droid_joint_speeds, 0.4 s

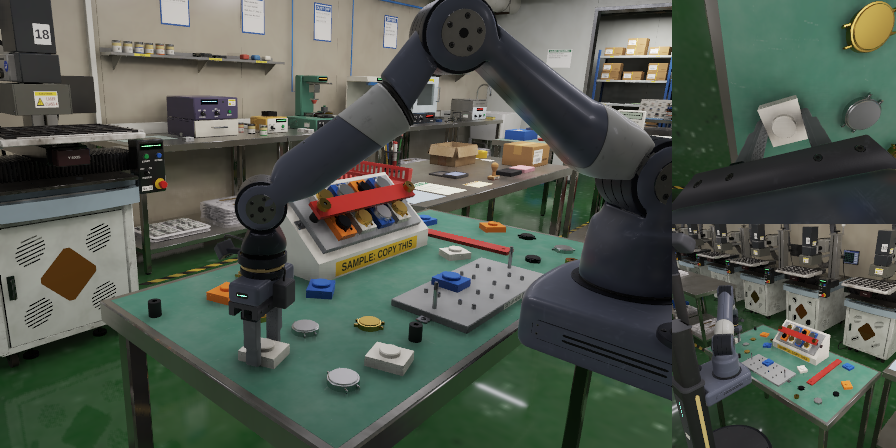R joints -50 65 63 0 53 28, 427 432 15, 0 0 -100, 37 -93 0, 49. Torso joints 527. Base. Camera -129 871 404, 66 -70 -27, -72 -69 3

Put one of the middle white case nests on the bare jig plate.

[0.03, -0.16, 0.06, 0.00, 0.10, 0.03, 0.65, 0.000, 0.000, 0.000, 0.000]
